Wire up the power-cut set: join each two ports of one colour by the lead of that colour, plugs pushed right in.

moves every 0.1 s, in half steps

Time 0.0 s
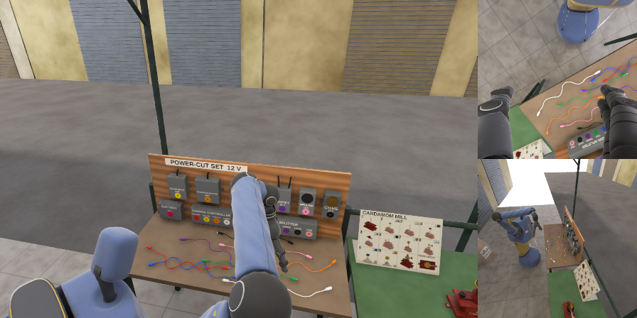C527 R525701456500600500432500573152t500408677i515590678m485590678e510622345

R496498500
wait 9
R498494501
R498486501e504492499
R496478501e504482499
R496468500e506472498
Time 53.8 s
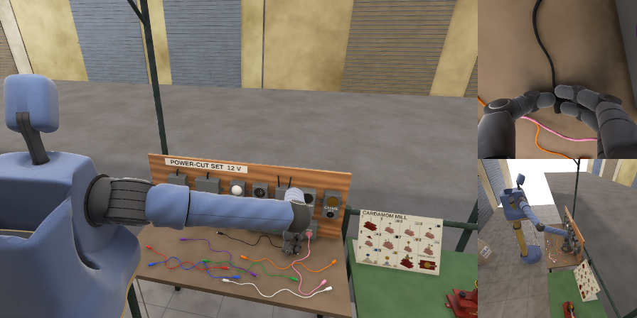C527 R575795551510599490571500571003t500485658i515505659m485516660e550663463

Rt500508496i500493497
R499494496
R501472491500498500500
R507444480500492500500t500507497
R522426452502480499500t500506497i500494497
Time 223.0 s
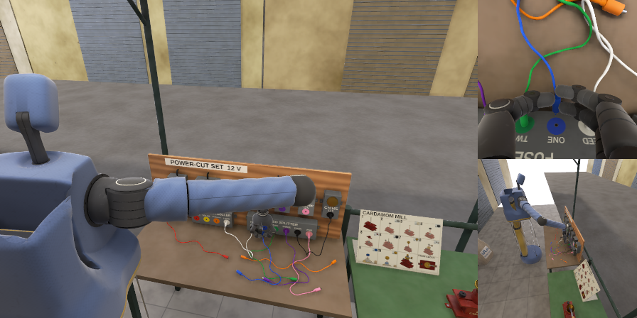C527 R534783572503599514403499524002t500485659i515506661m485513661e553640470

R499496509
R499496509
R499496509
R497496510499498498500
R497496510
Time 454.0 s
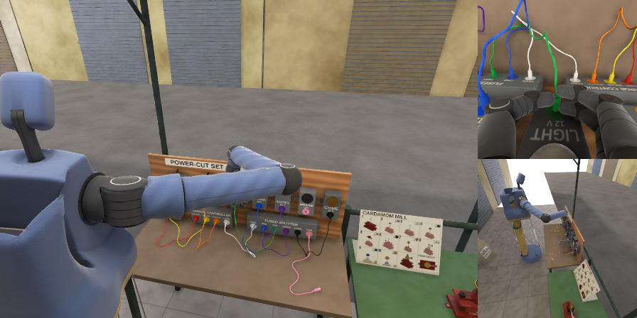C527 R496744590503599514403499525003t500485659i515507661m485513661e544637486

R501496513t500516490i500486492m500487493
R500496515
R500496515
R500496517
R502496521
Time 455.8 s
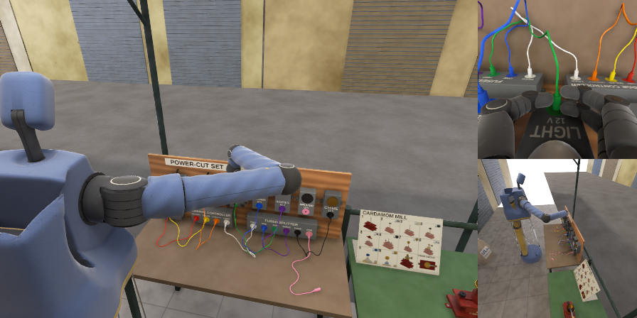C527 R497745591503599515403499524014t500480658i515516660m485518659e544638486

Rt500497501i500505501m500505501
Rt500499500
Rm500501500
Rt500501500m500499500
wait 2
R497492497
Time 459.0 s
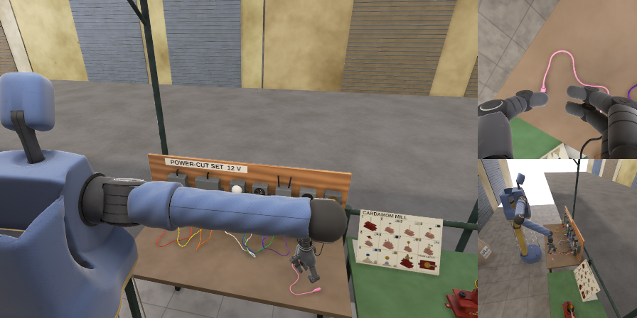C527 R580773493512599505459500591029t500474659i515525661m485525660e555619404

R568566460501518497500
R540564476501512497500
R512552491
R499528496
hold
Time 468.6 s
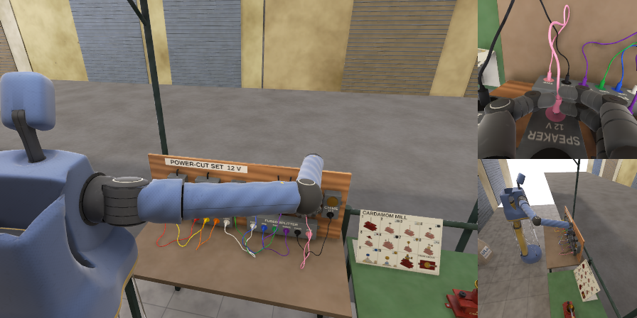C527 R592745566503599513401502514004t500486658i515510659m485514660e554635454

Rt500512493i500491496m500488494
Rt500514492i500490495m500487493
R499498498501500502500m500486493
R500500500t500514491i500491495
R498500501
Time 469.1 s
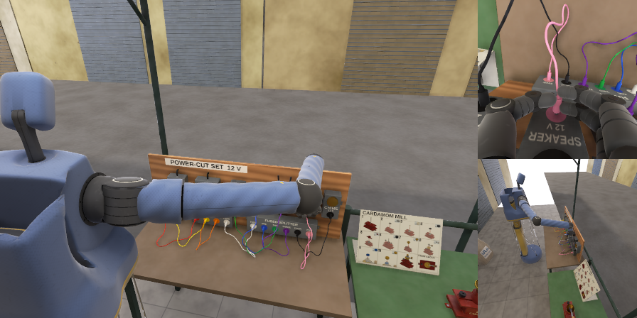C527 R592745566503599514401501514002t500487658i515509659m485515660e554636454

R499498503t500514491m500485493
R498498505
R499498509
R500498511
R501498513
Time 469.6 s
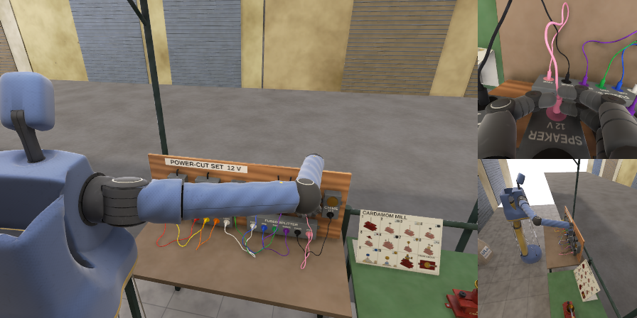C527 R593745567502599514401501514002t500487658i515509659m485515660e554636456

R501498514
R501498514
R500498517
R502498521
R497498499
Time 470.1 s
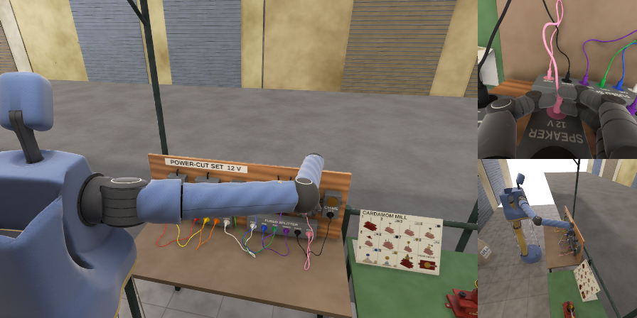C527 R593745568503599514401501514002t500487658i515509659m485515661e553637458

hold
hold
hold
hold
hold
R497494503
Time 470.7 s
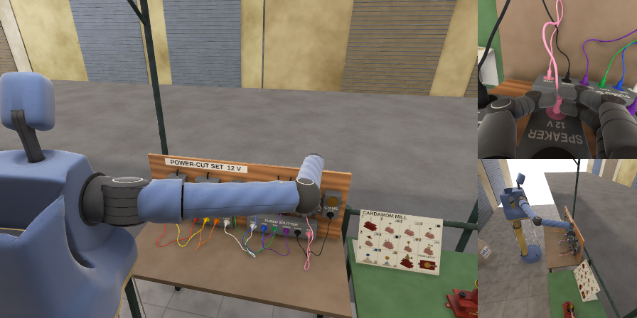C527 R593746568503599514401501514002t500487658i515509659m485515660e554636456

Ri500490494
R499494503t500509494i500495496m500490495
Rt500499498i500504499m500499498
Rt500492500i500510501m500505499
Rt500490501i500511501m500506500
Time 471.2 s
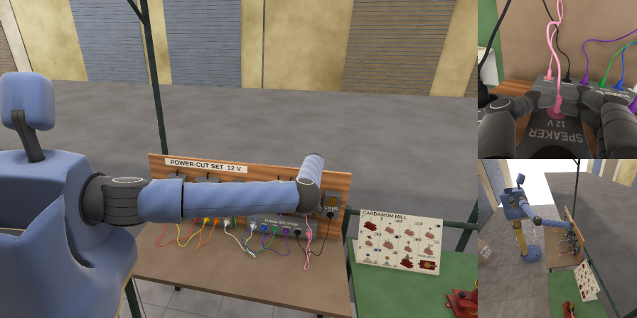C527 R593745568503599514401501514007t500485657i515513659m485516660e554636457

Rt500491501i500509501m500506500
Rt500496501i500504501m500503501
R495494498i500501500
Rt500501500i500499500m500499500
hold
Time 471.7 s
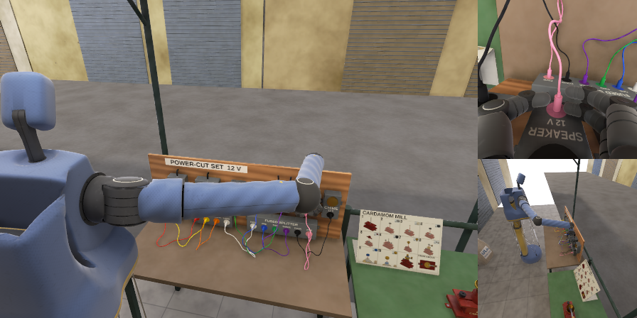C527 R593745568503599514401501514021t500478659i515521660m485521660e554636457

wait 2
R497494497
R496478489
R491460478t500498500i500502500m500502500
R479454457
R467460438t500496500i500504500m500504500
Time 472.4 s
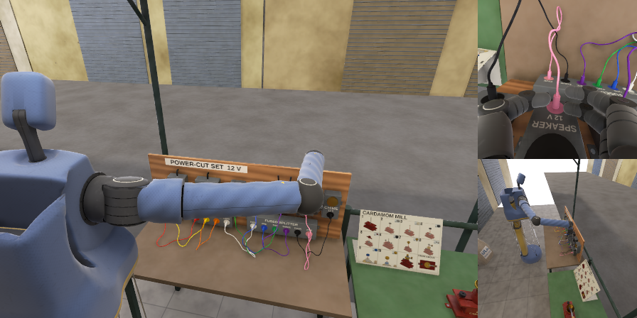C527 R591739564503599514401501514022t500477658i515522660m485522660e555633450

R453472415t500496500i500504500m500504500
R443478400
R440482393t500496500i500504500m500505500
R438482393m500503500
R438484393t500494500i500506500m500506500
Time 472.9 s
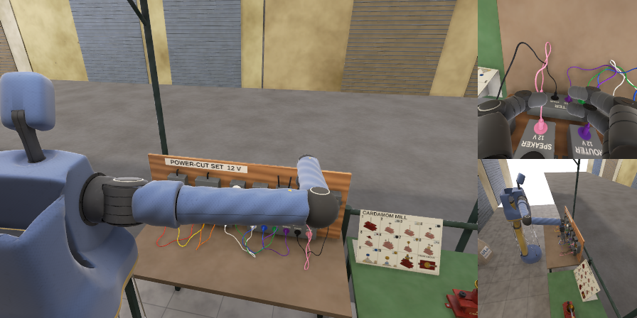C527 R577733539504599514401502514033t500471658i515527660m485527660e557624423

R440484399t500497500i500503500m500502500
R451486414t500495500i500505500m500505500
R462488438m500503500
R480494467
R494498490499500503500
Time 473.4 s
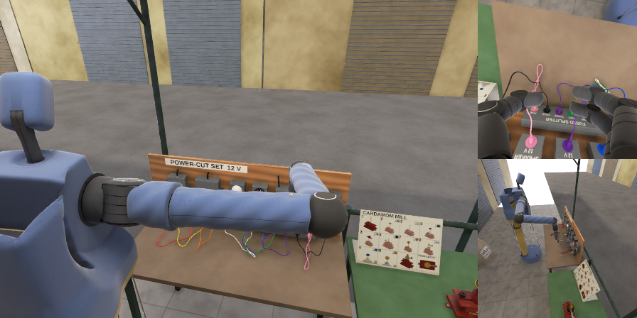C527 R566731520503599514401501514045t500466658i515533660m485533660e555616405

hold
hold
hold
hold
hold
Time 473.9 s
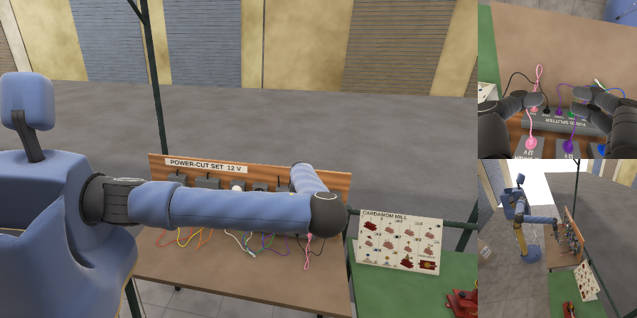C527 R566731520502599513401501514045t500465658i515533660m485533660e555616405

hold
hold
hold
hold
hold
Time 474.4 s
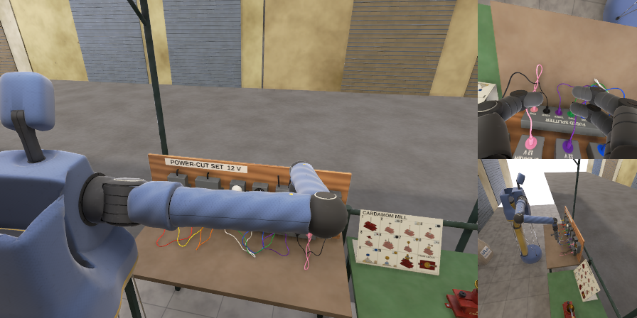C527 R566731520502599513401500514045t500465658i515533660m485533660e555616405

hold
hold
hold
hold
hold
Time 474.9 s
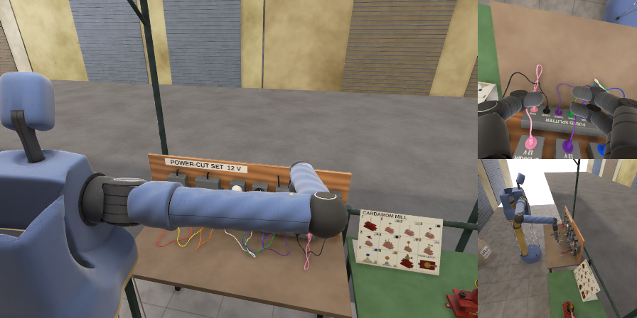C527 R566731520502599513401501514045t500465658i515533660m485533660e555616405

done
